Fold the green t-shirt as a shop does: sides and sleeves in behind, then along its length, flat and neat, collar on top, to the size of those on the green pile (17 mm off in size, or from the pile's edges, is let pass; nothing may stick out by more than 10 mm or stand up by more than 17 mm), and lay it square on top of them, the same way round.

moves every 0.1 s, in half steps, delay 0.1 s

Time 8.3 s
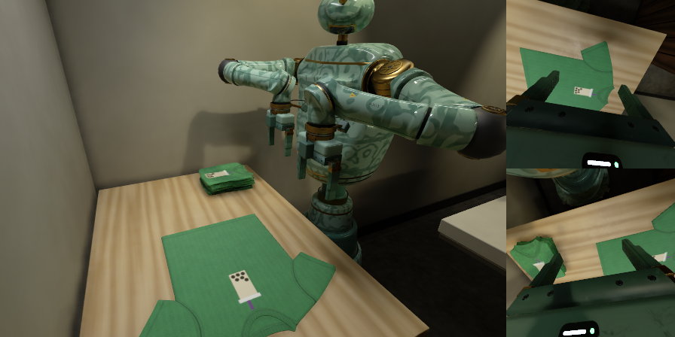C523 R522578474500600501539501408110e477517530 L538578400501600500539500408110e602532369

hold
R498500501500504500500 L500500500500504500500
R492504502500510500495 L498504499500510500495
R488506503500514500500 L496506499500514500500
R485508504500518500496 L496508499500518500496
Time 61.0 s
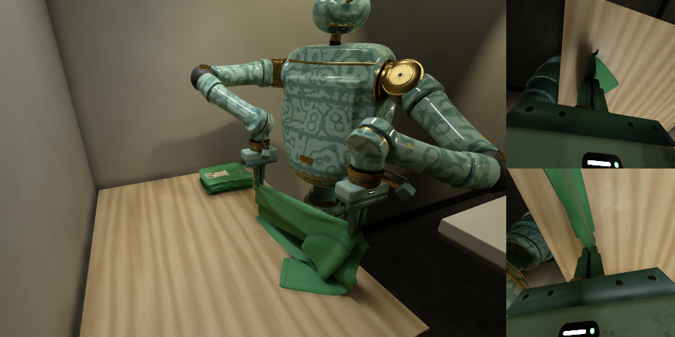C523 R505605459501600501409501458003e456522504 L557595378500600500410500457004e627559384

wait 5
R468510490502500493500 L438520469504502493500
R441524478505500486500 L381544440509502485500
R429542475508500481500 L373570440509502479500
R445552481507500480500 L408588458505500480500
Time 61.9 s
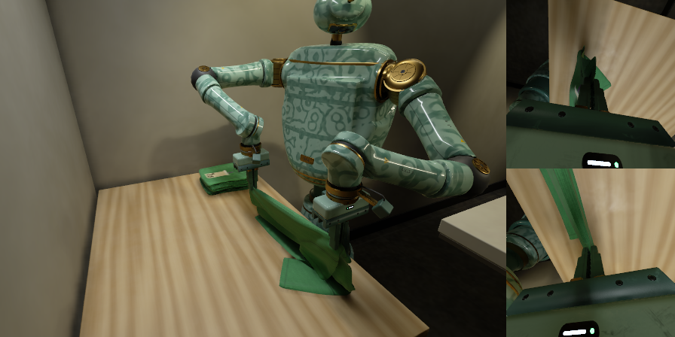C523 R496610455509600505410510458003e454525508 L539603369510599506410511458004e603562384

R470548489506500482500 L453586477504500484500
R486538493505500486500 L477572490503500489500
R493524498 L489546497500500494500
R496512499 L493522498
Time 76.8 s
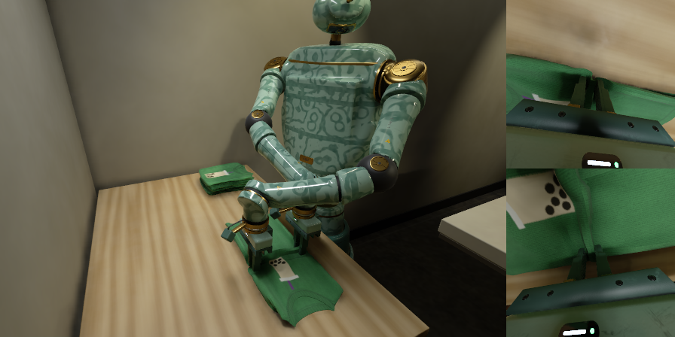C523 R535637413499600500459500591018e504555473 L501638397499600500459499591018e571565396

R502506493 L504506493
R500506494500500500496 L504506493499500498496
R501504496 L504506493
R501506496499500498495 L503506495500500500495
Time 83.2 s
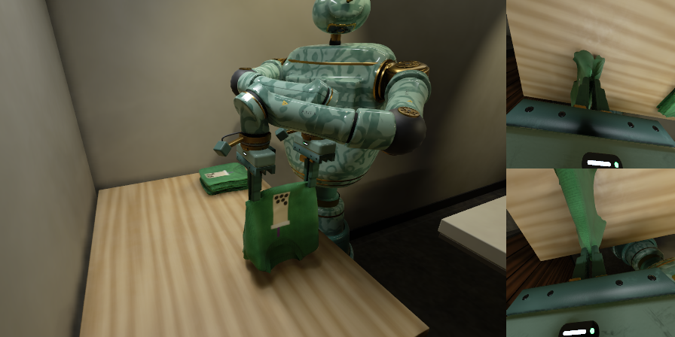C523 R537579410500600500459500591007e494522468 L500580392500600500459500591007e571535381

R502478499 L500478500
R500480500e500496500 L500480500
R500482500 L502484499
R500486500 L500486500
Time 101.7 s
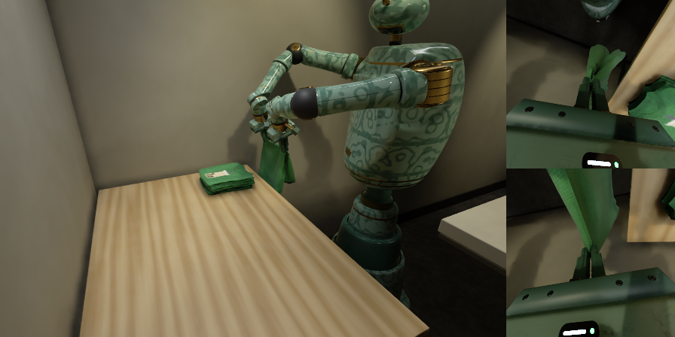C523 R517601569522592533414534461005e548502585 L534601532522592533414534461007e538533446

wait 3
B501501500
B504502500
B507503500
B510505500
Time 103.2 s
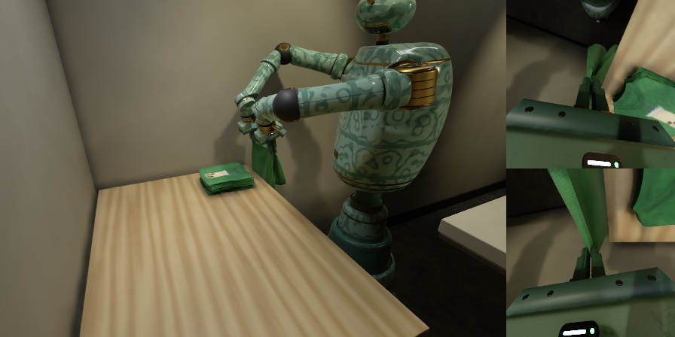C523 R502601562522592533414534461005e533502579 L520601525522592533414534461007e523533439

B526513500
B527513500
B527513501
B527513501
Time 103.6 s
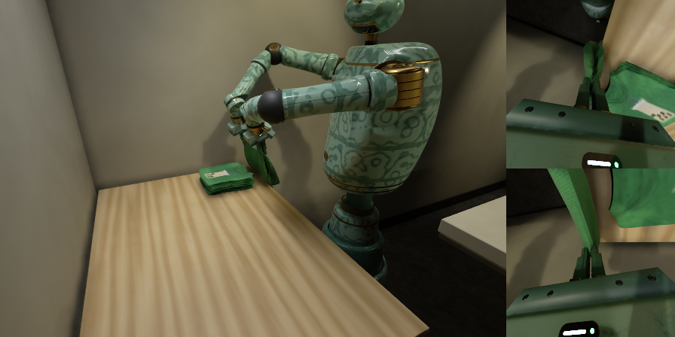C523 R491601557522592533414534461005e522502574 L509601521522592533414534461007e512533434

B526513500
B526512500
B525512501
B523511501
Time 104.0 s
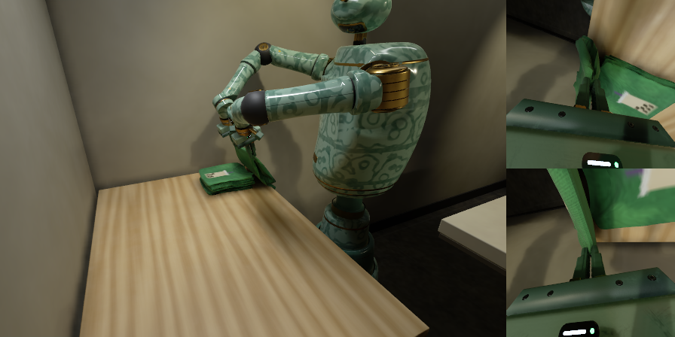C523 R478601551522592533414534461005e508502567 L496601515521592533414534461007e499533428

B521511500
B520510500
B518508500
B515507501
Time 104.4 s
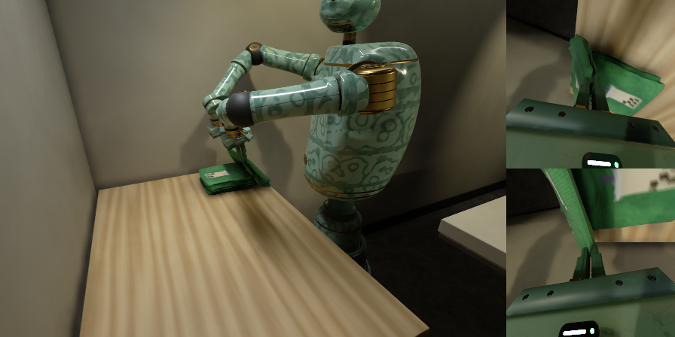C523 R470601548522592533415534461005e501502564 L488601511521592533414534461007e492533425

B512506501
B510505500
B507504500
B504502500
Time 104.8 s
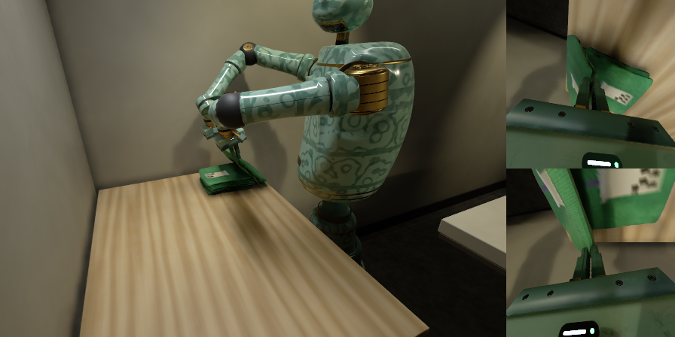C523 R465601545522592533415534461005e496502562 L483601509521592533415534461007e487533422

hold
hold
hold
hold
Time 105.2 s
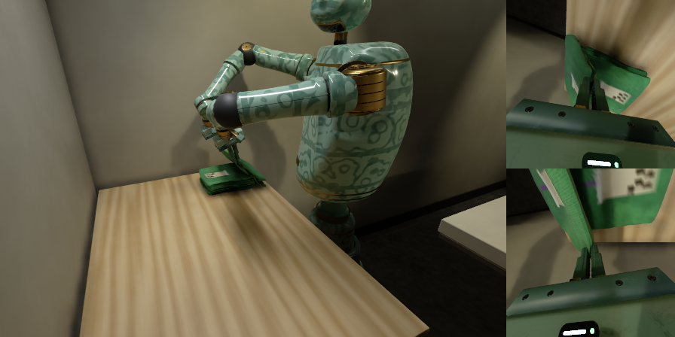C523 R464601545522592533415534461005e495502561 L482601508521592533415534461007e486533422

hold
hold
hold
hold
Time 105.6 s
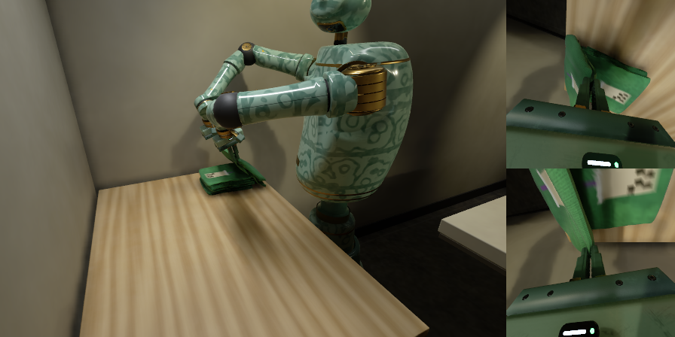C523 R464601545522592533415534461005e495502561 L482601508521592533415534461007e486533422

R498502499 L498504499
R495506497e496514501 L493508498
R491510496e496522499 L491510496
R489512497e494526500 L488512495499500498500
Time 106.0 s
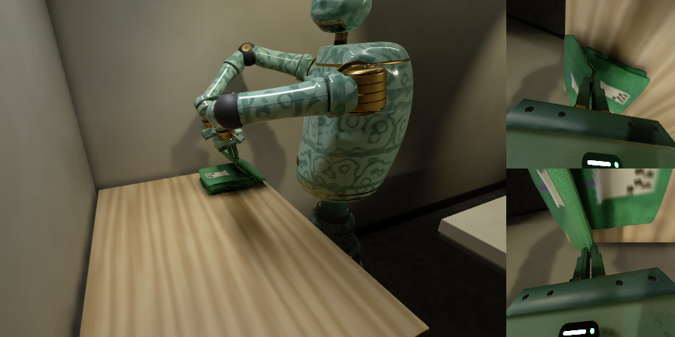C523 R463602544522592533415534461005e494505561 L481602508521592533415534461007e486535422

R488512495e495522497 L488512495
R488516493502500499500e492530492 L488516493
R484516494e494526491 L484516494502500499500
R484518494e491530488 L481520492
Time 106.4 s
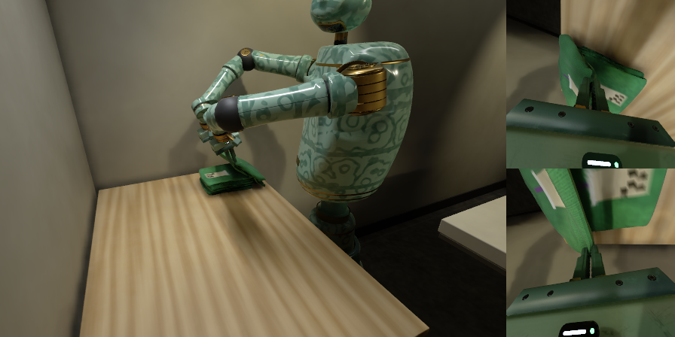C523 R461604543522592533415535461005e493509561 L479605507522592533415535461007e486536422

R482520494e494534493 L481520492
R480520493500500500500e493538489 L480518493
R481522492501500498500e495542487 L481522492499500498500
R479520491501500498500e494542483 L480520493501502498500
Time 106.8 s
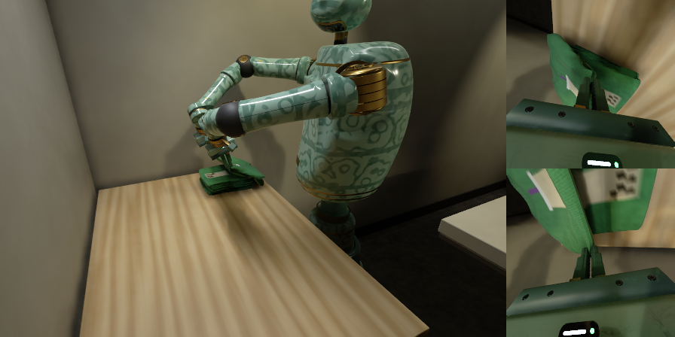C523 R457608542523591533415535461005e492516559 L474609506523592533415535461007e487539422

R479520491501502498500e492542477 L477520491503502497500
R480520493503502495500e494542470 L479520491503500495500
R479518491503500495500e492540463 L479518491502500493500
R480520493503500495500 L480520493503500495500
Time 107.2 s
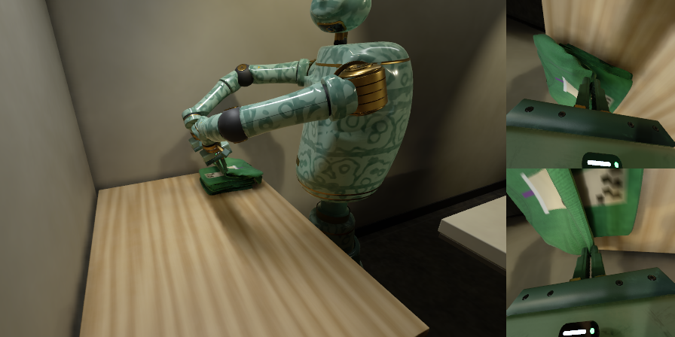C523 R452613540526590534416538462005e490524554 L470614504526590534416538462007e488543424

R480518493503500495500 L478518493503500495500
R480516493503500497500 L479516491
R481512490 L481512492501500498500
R481510492502500499500 L481510492
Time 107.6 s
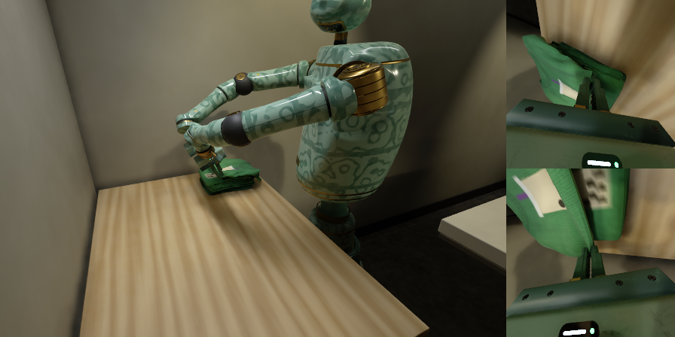C523 R448617539529589536417542463005e490532545 L465618502529589536417542463007e490547427

R484510494501500498500e505542457 L484510494
R486510493 L484510494500500500500
R488508495 L486508493
R489506497 L490506494500500500500
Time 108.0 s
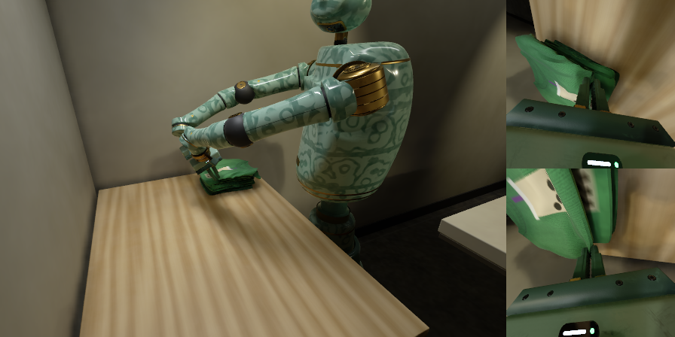C523 R445619537531588536418544464005e491539536 L462620501530588536418543463007e491548430

L495504497
hold
R498502499
hold
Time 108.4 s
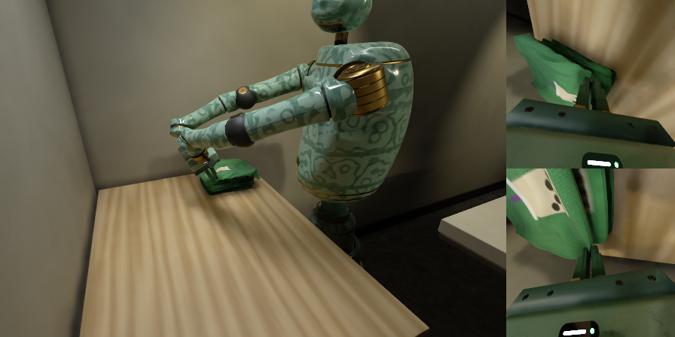C523 R443620536531588536418544464006e492543531 L461620500531588537418544464007e492549431

L497502497
R494500500 L495500495497500503500
R489496497499500504500 L491496496495500505500
R488496495498500509500 L488496495496500507500
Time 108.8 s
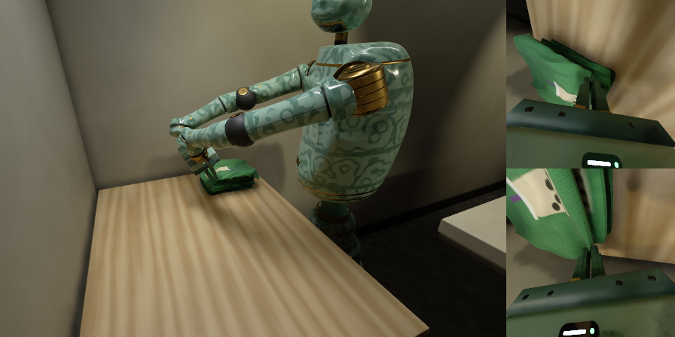C523 R443619536531588536418543463006e492544529 L460620500530589536417543463007e492548431

R488498495496500509510 L488498495498502507509
R493498498 L493498496497500505500
R496498499499502502514 L496496499499500502509
R498494499499500502500 L498496499499500502500
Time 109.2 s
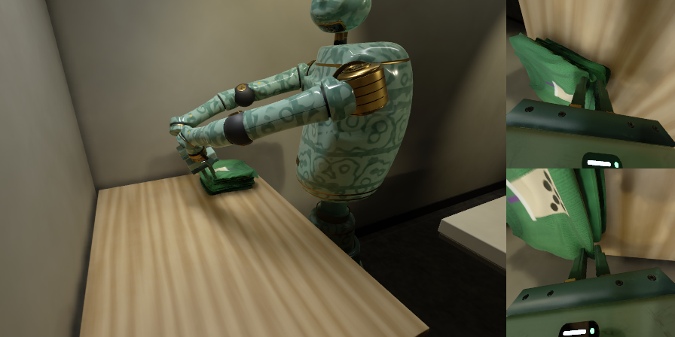C523 R441619535527590535416539463025e491541533 L458620499526590534416539462025e491547431

R497494497499500502508 L498496501499500502508
R496492499499500502500 L498492499499500502500
R497492497499500502500 L498490499499500502500
R495486497499500504500 L495486497499500504500
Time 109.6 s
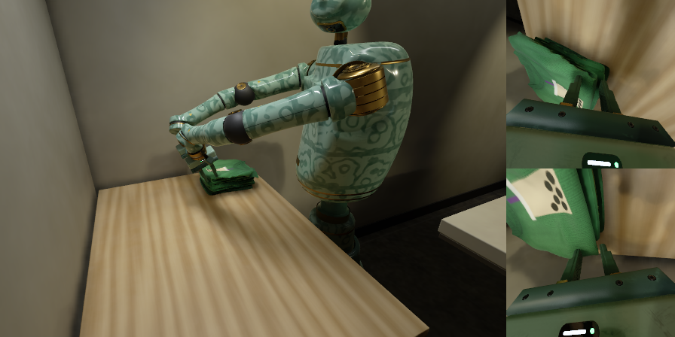C523 R440618535525591534415538463033e490539534 L457619499525591533415537462033e491546431

R495480497497500505500 L495482497499500504500
R495472497497500505500 L495474495499500504500
R497466495497500505500 L497466495497500505500
R498460492497500505500 L498458492495500505500
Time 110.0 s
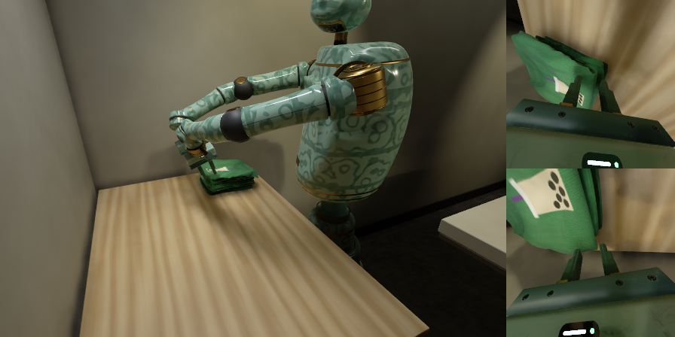C523 R439613534522592533414534462033e489535538 L456614498522592532414534462033e489544428

R501454487495502503505e500464533 L501452487495502503506
R503446479491502504500 L503446481493502504500e486456471
R507440471491502506517 L507442471491502506518e484448463
R512434460489502507500 L512434460490502509500
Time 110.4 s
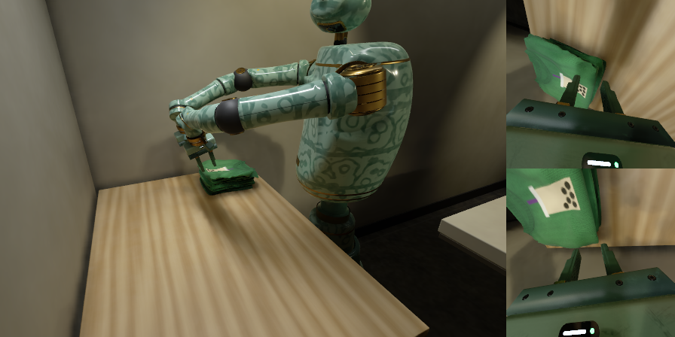C523 R439603531519594528413529461052e489527545 L456604495519594528413529461053e487537423

R518430450487502507522 L518430450487504507522
R522430441486502508500 L522430441486504508500
R527434437484502508521 L527434435486502508522
R528444433486504508500 L528442433485502506500
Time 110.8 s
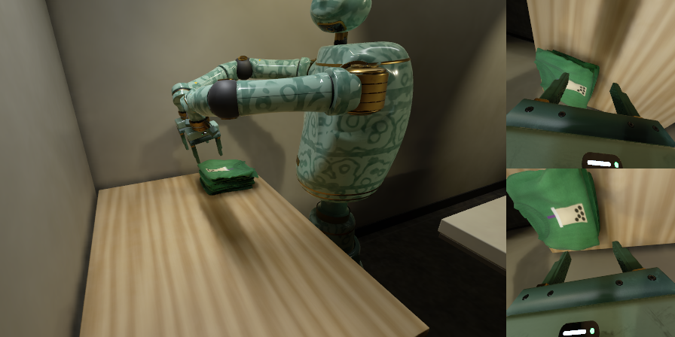C523 R442589520513597520411520460092e490516552 L459590484513597519410519460092e484525412

R528452433487502505511 L530450432485502504511
R525462436486502504500 L527460437486502504500
R523470444486502504500 L524470442486502504500
R519480456486502504500 L519480456486502502500
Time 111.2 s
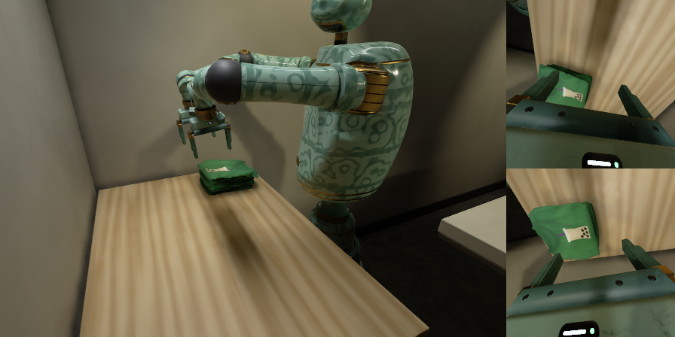C523 R448579506509599509409512460110e491510554 L466580470508599509409511460110e486512399

R515488469488500501500 L515488469488502501500
R508496483 L508494483
L502498493498500499500
L499500498
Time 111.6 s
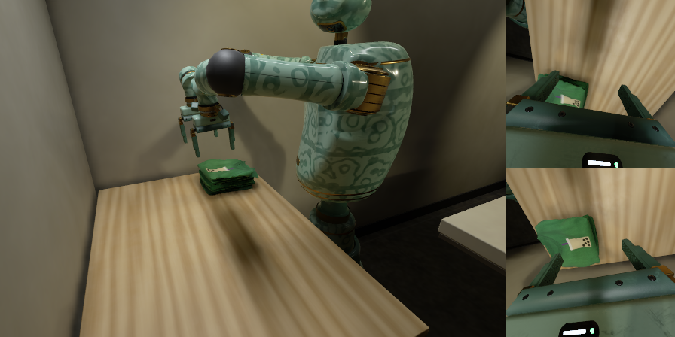C523 R450578502508600504409509460110e491510555 L468578466508600503409508460110e487509397

hold
hold
hold
B497499500
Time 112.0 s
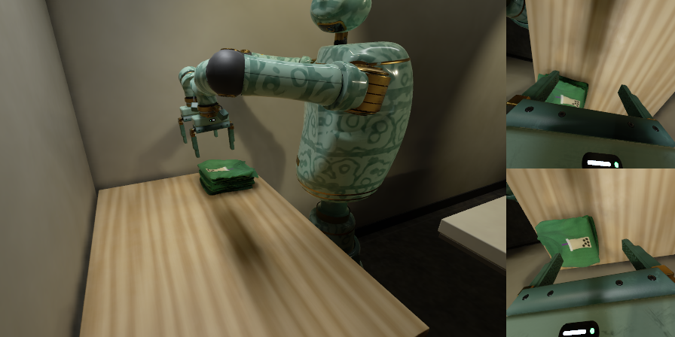C523 R450578502508600504409509460110e491510555 L467579466508600503409509460110e487509397

B489495500
B477489500
B465484501
R509494504 B456480501
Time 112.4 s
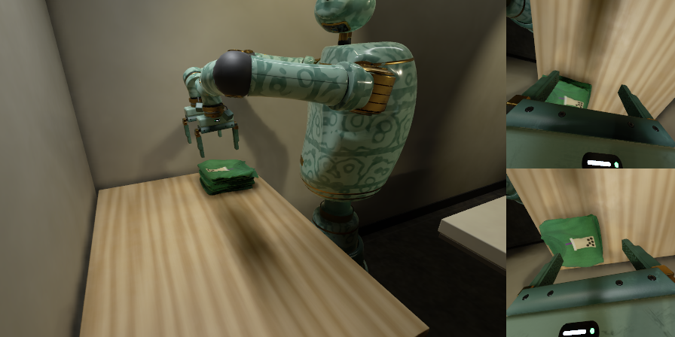C523 R456578504509600504409510460110e496510557 L473579468509600503409509460110e491509399

B451478501
B450477501
B452478501
B457480501
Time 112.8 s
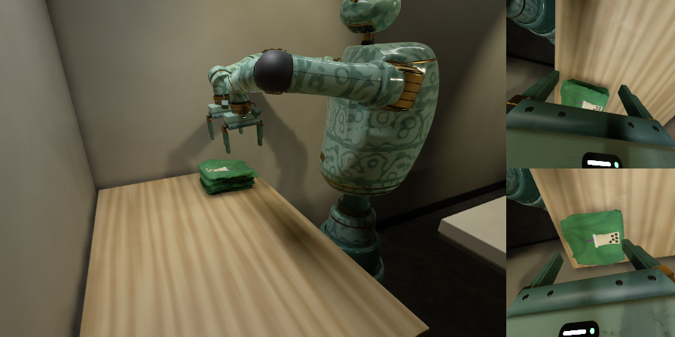C523 R477578512508600504409509459110e515510565 L494578476508600503409509459110e511509407

B465484501
B476489500
hold
hold
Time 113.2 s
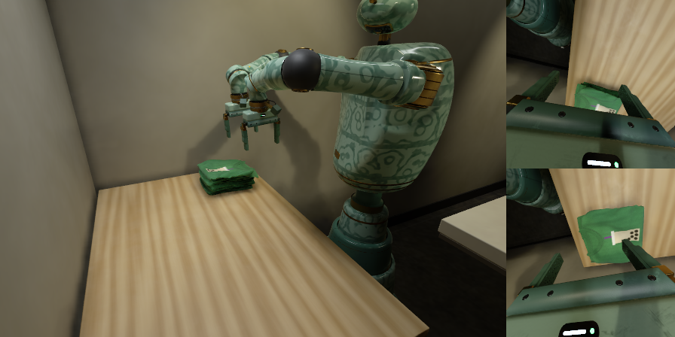C523 R490578518508600504409509459110e530510571 L508578482508600503409508459110e526509413

hold
hold
hold
R504500499500506500500 L505500497501500502497
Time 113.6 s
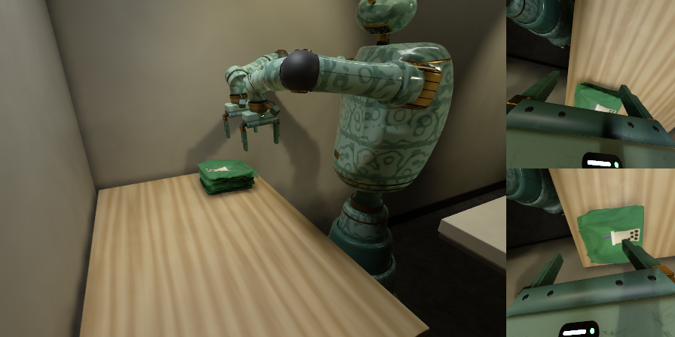C523 R490578518508600504409509459110e530510571 L507579482508600503409509459110e527509413

R501504498500514500497 L502504493501500502490
R503508495501518502500 L503508489499498502500
R505506495501520502497 L507508486499498502492
R505506497501522502500 L511508485499500502500
